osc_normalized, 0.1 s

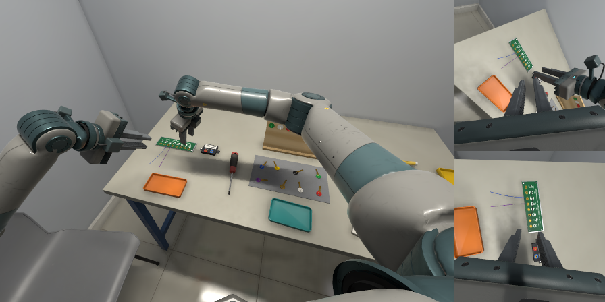R 743 -75 911, 33 8 -94, 63 -76 16, 40. L 649 68 1015, 51 -51 -69, 29 -66 70, 20. Camera 132 -27 1443, 65 -23 -72, -34 -94 0

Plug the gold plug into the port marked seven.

[0.000, 0.000, 0.000, 0.000, 0.000, 0.000, 0.38, 0.000, 0.000, 0.000, 0.000, 0.000, 0.000, 0.69]
